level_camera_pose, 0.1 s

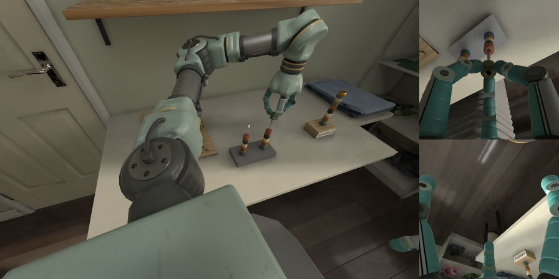R 406 323 50, 0 100 0, -38 0 92, 142, tips 0 -82 147, 71 41 147, -71 41 147. L 228 338 453, 0 100 0, 97 0 24, 18, tips 0 16 146, 15 -9 146, -14 -8 146. Base. Head 67 46. Camera 550, 0 72 69, 100 0 0
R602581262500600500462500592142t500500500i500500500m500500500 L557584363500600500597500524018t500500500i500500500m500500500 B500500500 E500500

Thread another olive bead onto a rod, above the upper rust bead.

L557587363500600500597500524002t500493497i492506496m507504497 E499500
